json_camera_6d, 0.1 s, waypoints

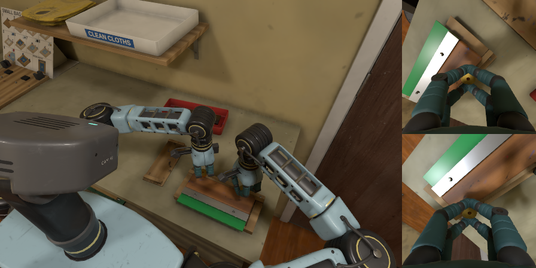R 131 167 750, 2 69 73, -43 -65 63, 0, tips 20 -2 130, 19 5 130, -19 4 130, -19 -2 130. L 6 122 797, 3 69 73, -19 -71 68, 0, tips 19 2 129, 19 -4 131, -19 -5 130, -19 1 130. Base. Camera 1538, -2 -69 -72
{"right": {"position": [0.131, 0.167, 0.750], "rotation": [-0.905, 0.322, -0.278, -0.425, -0.651, 0.629], "gripper": 0.000, "thumb": [0.020, -0.002, 0.130], "index": [0.019, 0.005, 0.130], "middle": [-0.019, 0.004, 0.130], "ring": [-0.019, -0.002, 0.130]}, "left": {"position": [0.006, 0.122, 0.797], "rotation": [-0.982, 0.153, -0.110, -0.187, -0.711, 0.677], "gripper": 0.000, "thumb": [0.019, 0.002, 0.129], "index": [0.019, -0.004, 0.131], "middle": [-0.019, -0.005, 0.130], "ring": [-0.019, 0.001, 0.130]}, "base": [0.000, 0.000, 0.000]}

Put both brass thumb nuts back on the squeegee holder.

{"right": {"position": [0.113, 0.187, 0.734], "rotation": [-0.873, 0.362, -0.327, -0.487, -0.622, 0.613], "gripper": 0.000, "thumb": [0.019, 0.011, 0.123], "index": [0.019, -0.014, 0.119], "middle": [-0.019, -0.015, 0.119], "ring": [-0.019, 0.018, 0.118]}, "left": {"position": [-0.006, 0.146, 0.777], "rotation": [-0.805, 0.440, -0.399, -0.593, -0.572, 0.567], "gripper": 0.000, "thumb": [0.018, -0.011, 0.122], "index": [0.019, 0.019, 0.117], "middle": [-0.019, 0.015, 0.118], "ring": [-0.019, -0.019, 0.117]}, "base": [0.001, 0.000, -0.001]}
